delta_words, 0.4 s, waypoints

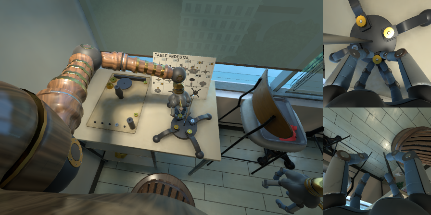R 556 769 30, 0 100 0, -95 0 31, 80, tips 0 -50 179, 50 0 179, 0 50 179, -50 0 179. L 118 769 447, 12 95 -28, -70 -12 -70, 32, tips 0 26 179, 26 0 179, 0 -26 179, -26 0 179. Base. Camera 1702, 0 84 55, 100 0 0

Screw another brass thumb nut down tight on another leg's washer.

R right 0 close 1t500500500i500500500m500500500r500500500 L down 1 near 1 ccw 4 tipleft 1 open 1t500500500i500500500m500500500r501500500 B500500500
